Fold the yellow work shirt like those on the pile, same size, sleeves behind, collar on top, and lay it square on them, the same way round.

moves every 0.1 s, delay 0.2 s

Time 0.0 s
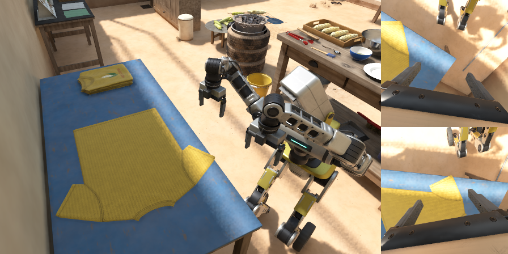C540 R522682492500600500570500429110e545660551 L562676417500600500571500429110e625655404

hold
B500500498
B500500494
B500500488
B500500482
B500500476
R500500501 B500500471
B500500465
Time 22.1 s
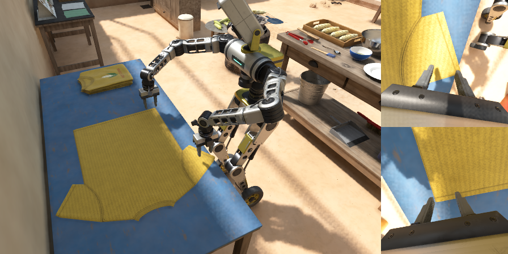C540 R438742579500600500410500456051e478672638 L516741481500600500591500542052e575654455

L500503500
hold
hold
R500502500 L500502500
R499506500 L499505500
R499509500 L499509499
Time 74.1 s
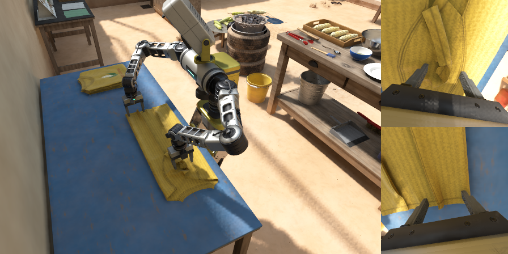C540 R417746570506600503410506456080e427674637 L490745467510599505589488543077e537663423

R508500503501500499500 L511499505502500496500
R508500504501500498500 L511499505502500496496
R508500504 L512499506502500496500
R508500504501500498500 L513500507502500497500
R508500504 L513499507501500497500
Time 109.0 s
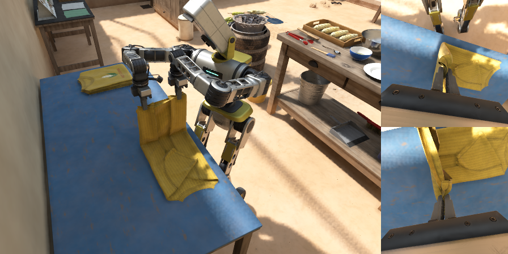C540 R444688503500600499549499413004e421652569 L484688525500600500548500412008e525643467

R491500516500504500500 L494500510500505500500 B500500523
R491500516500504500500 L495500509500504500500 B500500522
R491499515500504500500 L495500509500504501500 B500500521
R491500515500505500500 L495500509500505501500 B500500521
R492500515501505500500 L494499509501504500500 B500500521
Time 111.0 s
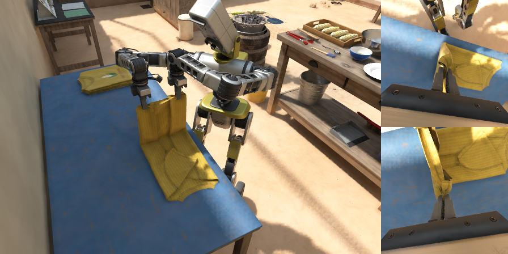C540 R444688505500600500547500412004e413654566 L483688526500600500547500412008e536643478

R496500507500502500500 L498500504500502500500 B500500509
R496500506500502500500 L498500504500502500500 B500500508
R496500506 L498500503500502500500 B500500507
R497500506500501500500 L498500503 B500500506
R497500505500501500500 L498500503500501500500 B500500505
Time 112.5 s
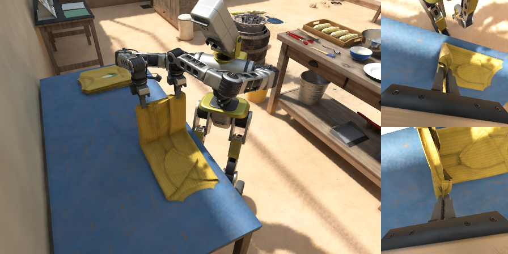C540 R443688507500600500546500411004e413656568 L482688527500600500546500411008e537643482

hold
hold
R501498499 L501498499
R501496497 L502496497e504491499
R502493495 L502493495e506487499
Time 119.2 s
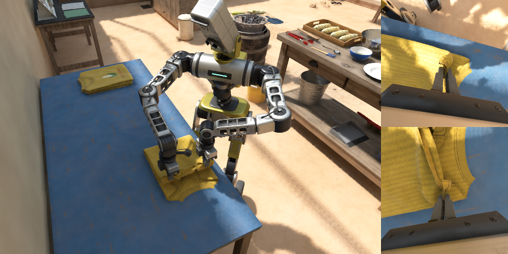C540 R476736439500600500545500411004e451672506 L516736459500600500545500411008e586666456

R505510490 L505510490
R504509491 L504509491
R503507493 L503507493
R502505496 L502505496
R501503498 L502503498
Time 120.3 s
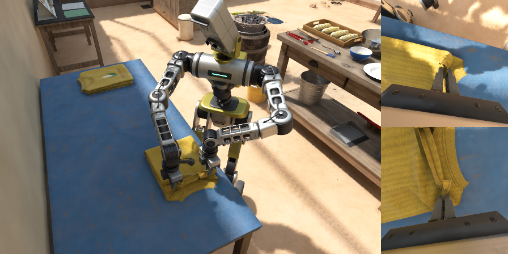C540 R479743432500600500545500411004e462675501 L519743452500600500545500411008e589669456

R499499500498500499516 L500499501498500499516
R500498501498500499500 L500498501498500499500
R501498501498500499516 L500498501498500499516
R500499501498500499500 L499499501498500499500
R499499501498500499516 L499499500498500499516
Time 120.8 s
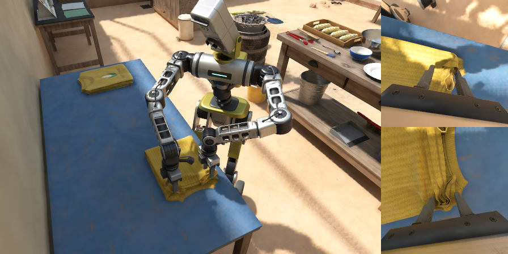C540 R479742433501600496545496411048e458675503 L519742453502600496545496411048e588668456

R499499501498500498500 L499498500498500499500
R499499500498500499500 L500498501498500499500
R500499500
hold
R500500500
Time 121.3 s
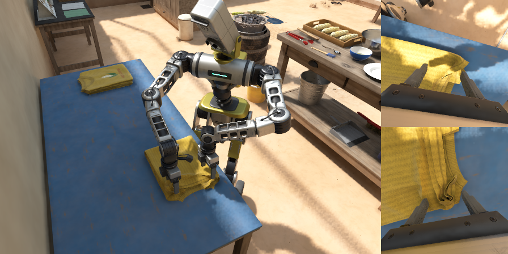C540 R479742433504600493544492411080e454675505 L519741453504600493545492411080e586667456

hold
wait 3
R500501499499500499500
R499501499498500499500
R498502498498500499500
R498502496497500498500
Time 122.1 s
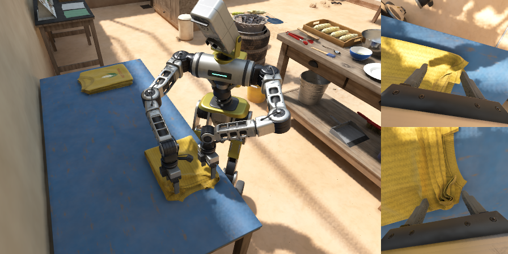C540 R479742433504600491544490411080e454675505 L519741453504600492545491411080e586667456

R500502495497500498500
R501500495497500499500
R502500494497500499500
R502499493497500498500
R503500492497500498500
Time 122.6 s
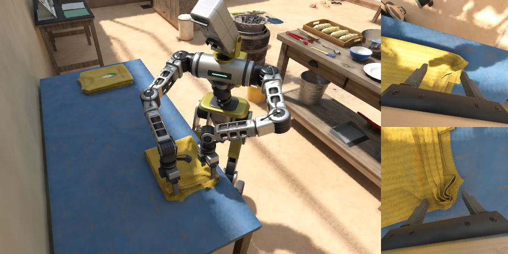C540 R479742431507599486544485412080e452676506 L519741453504600492545491411080e586667456

R504499490497500499500
R505499489497500499500
R505499489497500499500
R506500489497500498500
R506499488497500498500
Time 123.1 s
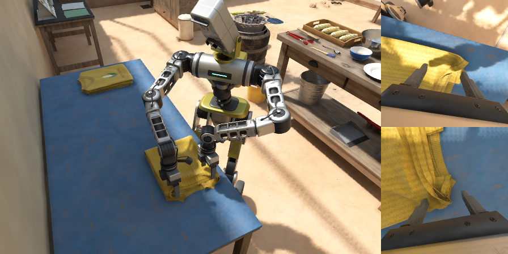C540 R480742426509598481544479412080e455677505 L519741453504600492545491411080e586667456

R505499488497500499500
R505499489497500499500
R505500490497500499500
R505500491497500498500
R504500491497500498500
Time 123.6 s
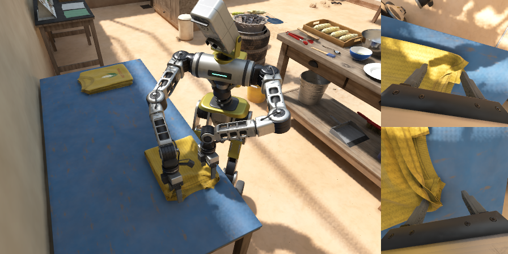C540 R483742420512596476543473414080e460677502 L519741453504600492545491411080e586667456

R504500491497500498500
R504500491496500499500
R504499491496500499500
R504499492497500499500
R505499491497500498500
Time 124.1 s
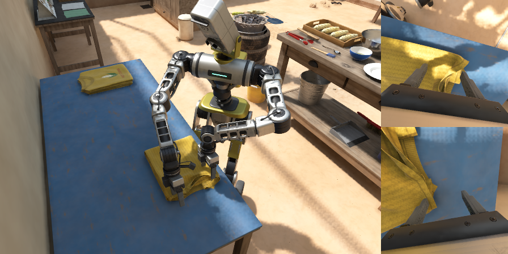C540 R486742415515594470542467416080e464678501 L519741453504600492545491411080e586667456

R504500491497500498500
R504500492497500498500
R503500494497500499500
R503500496498500499500
R502500497
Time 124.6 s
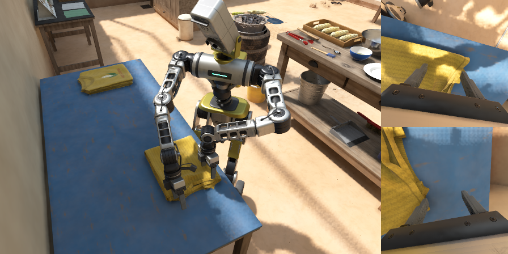C540 R488741410518592465541461418080e468678500 L519741453504600492545491411080e586667456

hold
hold
hold
R499497501 L500499500
R500495501500500501503 L500498500500500500503
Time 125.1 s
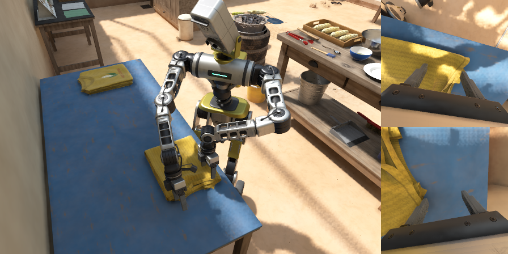C540 R488741409518591464541460418080e469679500 L519741453504600492545491411080e586667456

R500491502 L500495500
R501488503501500500504 L500494500
R500486505 L499493500
R499487506502500500503 L499493500500500500505
R498489507502500501500 L499493500
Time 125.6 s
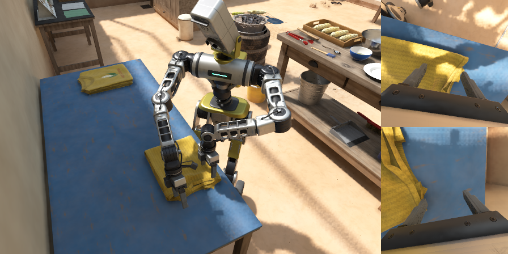C540 R488738410518592464541460418087e466677500 L519740453504600492545491411083e587666456

R498492508502501501500 L500494500
R497497511502504500500 L500495500
R495500514503508499505 L500496500500499500506
R493501518504510498500 L499497500501495501500
R491500522504510498500 L499498501503491502504
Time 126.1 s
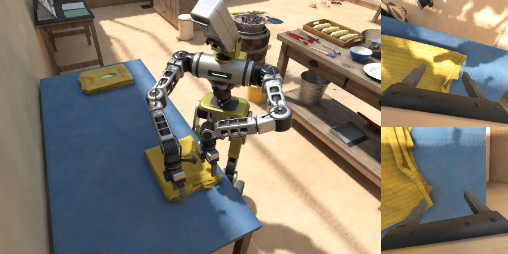C540 R488733415516593467539463416090e460674502 L519736453504600492545491411088e587665456

R488500525504509499500 L499499501504489502500
R487500528504509499505 L499499501504488502504
R486500530504510498500 L499499501504488502500
R485501532504510498500 L498499501503489502504
R485501533505509498500 L498499500503489501500
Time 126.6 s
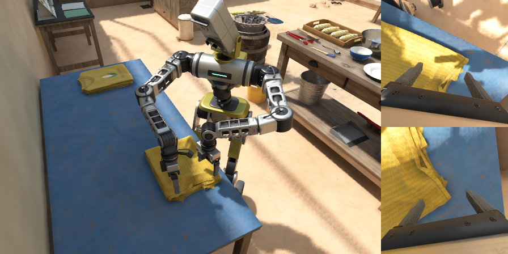C540 R482733428512595471520469407100e446674509 L518735454501600499560498420102e588665456

R485501533505509498505 L498499500504488502504
R485500533504510499500 L498499501504488502500
R485500533504510499500 L498500501504489502500
R486500531504509498500e482495520 L497500501503488501500
R487501529505509498505 L497500500501487500500
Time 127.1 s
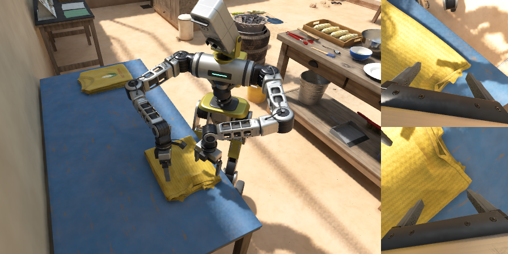C540 R473733446510596476502475403105e433673520 L517735454498600505576505435110e589667456

R489500526505509499500 L496500499501487499500
R491501524504510499500 L496501499501487499500
R493501522503511498500 L495501499501486499500
R494501521503513498500 L495501499501486499500
R495501519503514498500 L494501499502487499500
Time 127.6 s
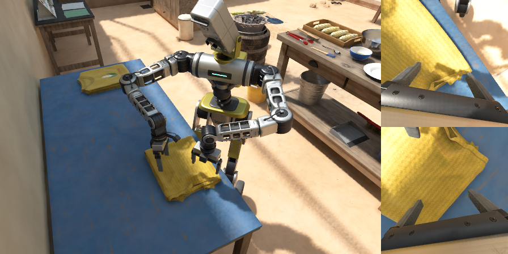C540 R467733461509598481483482403110e424671531 L515735454497600507589506455110e588667456

R496502519502514498500 L494502499502487499500
R497502519502514498500 L493502498501486499500
R499502520502514498500 L493502497501486499500
R500503520502513499500 L492502497501487499500
R501504520502513499500 L491503498501487499500
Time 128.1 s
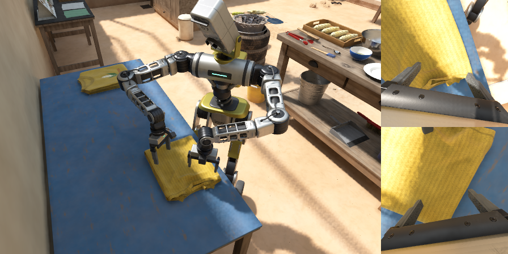C540 R465734470508598482461487409110e420671539 L512736453497600509597505478110e585668456

R501504519502514498500 L491503497501487499500
R503505519503514498500 L490503497501487500500
R504505519503514498500 L490503497501486500500
R505505519502513498500 L489504497501486499500
R505505518502514498500 L489504496501487499500
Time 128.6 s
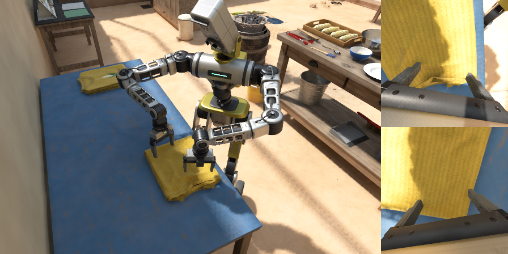C540 R466736481507599484438492422110e417672545 L507737451496599510600504503110e580670457

R506506517502514498500 L488504497501487499500
R507505517502514498500 L488504496501486499500
R508505516502513498500 L488504496501487500500
R507505514502512499500e499500502 L489504496501488500500
R506505512502510499500 L491504497501490499500e489499503
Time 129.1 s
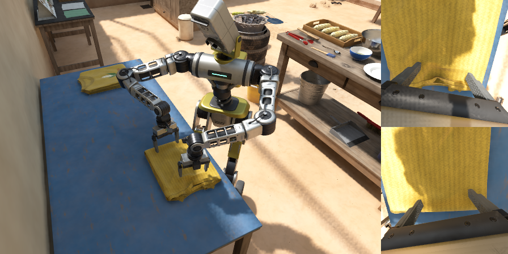C540 R470739492506599486418497442110e416674550 L501739449495599512595501531110e573672459

R505503508501507499500 L493503498501493499500
R504503506501505499500 L495501498500495500500
R502503503 L497503499500497500500
R501504501500501500500 L499504499
R500506500 L500506500
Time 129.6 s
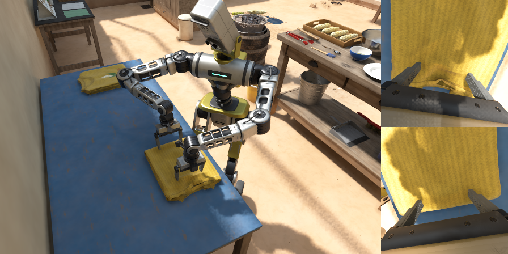C540 R472741496506599487411500455110e416675551 L497741448494599512590500544110e568672460

R500507500 L500507500
R500508500 L500508500
R500508500 L500508500
R500508500 L500508500
R500508500 L500508500
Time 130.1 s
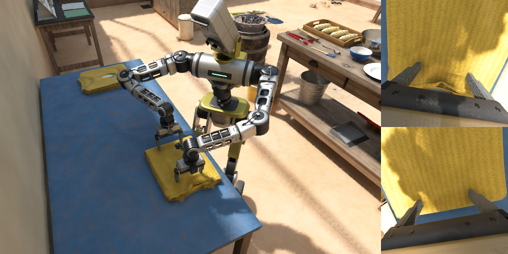C540 R472745497506599487410500456110e416676551 L496744448494599512590500544110e567674461

R500507500 L500506500
R500505499 L500505500
hold
R500501500
hold
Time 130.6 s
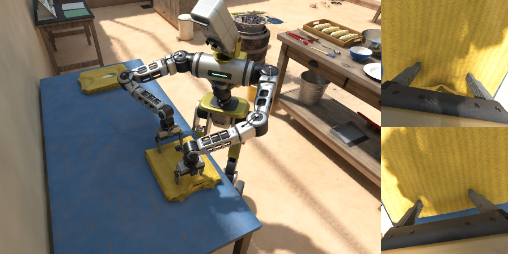C540 R472748496506599487410500456110e417678551 L496748448494599512590500544110e567676461

hold
hold
R500502500 L500502500
R500503500 L500503500
L500503500
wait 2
R499502500500499500500 L501502501500499500500
R497502500500498500500 L501502502500498500500
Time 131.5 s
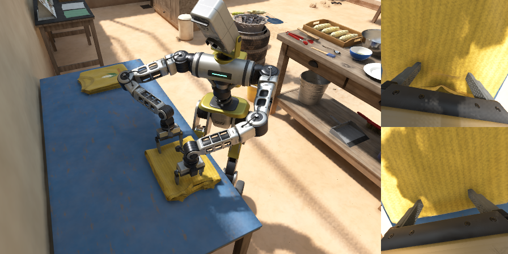C540 R472748497506599487410500456110e417678551 L496748448494599512590500544110e567676461

R495502500500496500500 L502502504500496500500
R493502500500495500500 L502502506500495500500
R491502500500494500500 L502502506500494500500
R491502500500494500500 L502502506501494500500
R491502500501494500500 L502502507501494500500
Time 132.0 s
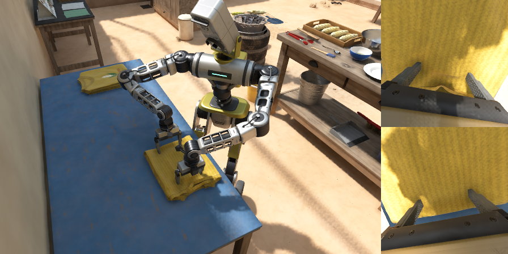C540 R471748497507599487413500451110e416678552 L497748450493599512587500549110e568676461

R491502500501494500500 L502502508501493500500
R491502500500494501500 L503502507500493500500
R491502500500493501500 L503502507500494500500
R491502500500493500500 L502502507500494500500
R492502500500494500500 L502502507501494500500
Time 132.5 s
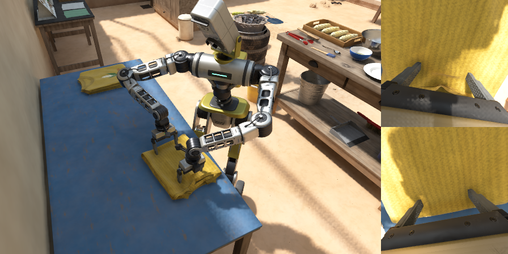C540 R467748497508599489418500443110e415676555 L498748452492599511582500558110e571676460

R492502500500494500500 L502502508501494500500
R491502499500494500500 L502502508500494500500
R491502499500494500500 L501502508500494500500
R493502499501494500500 L501502507500494500500
R494502499501496501500 L501502506501495500500
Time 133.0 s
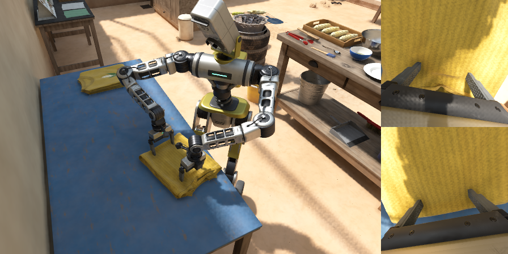C540 R463748496510599489426500433110e415675557 L499748456490599510574500567110e573675459

R496502499500497501500 L501502504501496500500
R497502500
hold
hold
hold
